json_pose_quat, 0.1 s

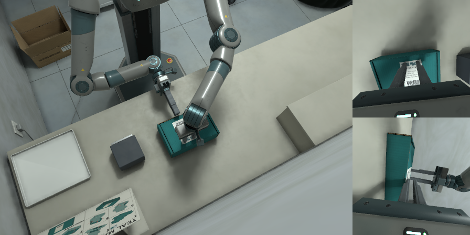R 581 -95 949, 99 0 -12, 12 0 99, 12. L 713 -96 940, 1 0 -100, 0 -100 0, 34. Base. Camera 982 -347 2084, -31 20 -93, 44 90 5
{"right": {"position": [0.581, -0.095, 0.949], "rotation": [0.470, 0.528, 0.530, 0.468], "gripper": 0.012}, "left": {"position": [0.713, -0.096, 0.940], "rotation": [0.001, -1.000, 0.001, -0.006], "gripper": 0.034}, "base": [0.000, 0.000, 0.000]}

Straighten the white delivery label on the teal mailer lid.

{"right": {"position": [0.582, -0.095, 0.948], "rotation": [0.470, 0.529, 0.529, 0.468]}, "left": {"position": [0.712, -0.096, 0.932], "rotation": [0.003, -1.000, 0.001, -0.001]}}
